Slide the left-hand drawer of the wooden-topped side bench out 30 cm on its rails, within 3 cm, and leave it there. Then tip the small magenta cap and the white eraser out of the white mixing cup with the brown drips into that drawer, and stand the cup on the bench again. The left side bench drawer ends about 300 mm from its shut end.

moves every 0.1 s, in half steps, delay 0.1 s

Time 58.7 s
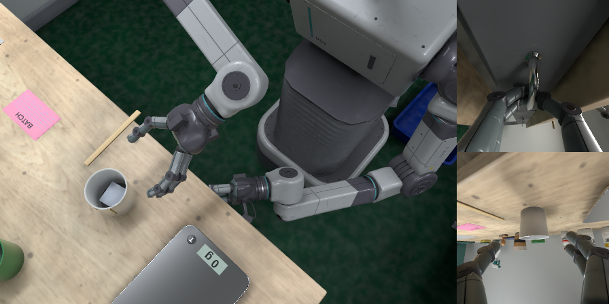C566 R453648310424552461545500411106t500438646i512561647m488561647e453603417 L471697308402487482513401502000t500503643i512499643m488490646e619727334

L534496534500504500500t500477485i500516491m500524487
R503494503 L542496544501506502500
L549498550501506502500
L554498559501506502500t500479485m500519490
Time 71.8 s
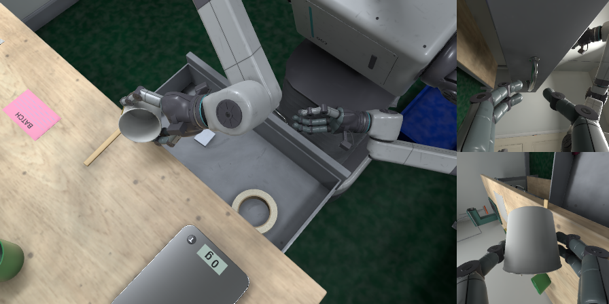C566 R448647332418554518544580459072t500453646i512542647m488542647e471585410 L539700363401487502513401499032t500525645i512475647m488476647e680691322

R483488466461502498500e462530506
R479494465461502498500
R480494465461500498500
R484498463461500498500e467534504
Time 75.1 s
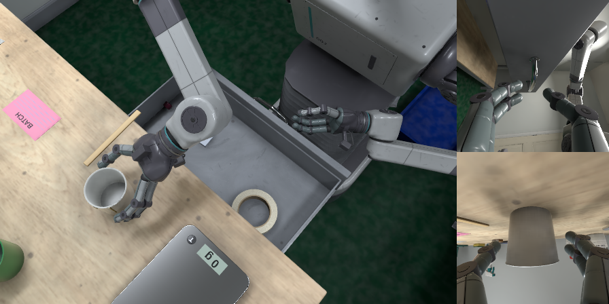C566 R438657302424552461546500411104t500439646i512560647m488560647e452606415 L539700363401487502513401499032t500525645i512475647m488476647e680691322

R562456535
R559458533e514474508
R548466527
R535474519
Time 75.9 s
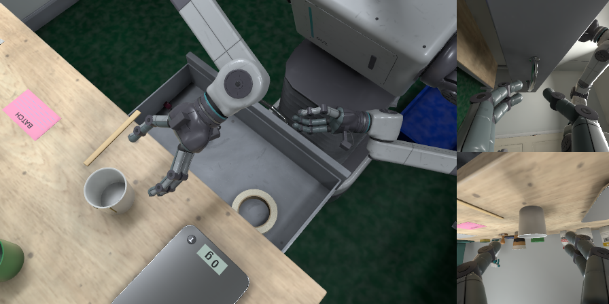C566 R454647310424552461546500411104t500439646i512560647m488560647e455600418 L539700363401487502513401499032t500525645i512475647m488476647e680691322

hold
hold
hold
hold
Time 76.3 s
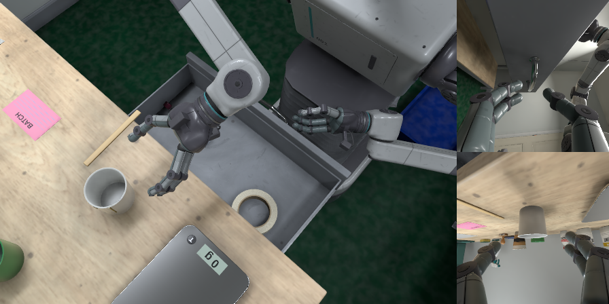C566 R454647310424552461546500411104t500439646i512560647m488560647e455600418 L539700363401487502513401499032t500525645i512475647m488476647e680691322

hold
hold
hold
hold
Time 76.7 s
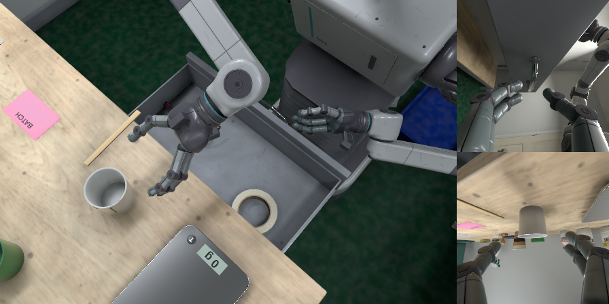C566 R454647310424552461546500411104t500439646i512560647m488560647e455600418 L539700363401487502513401499032t500525645i512475647m488476647e680691322

done
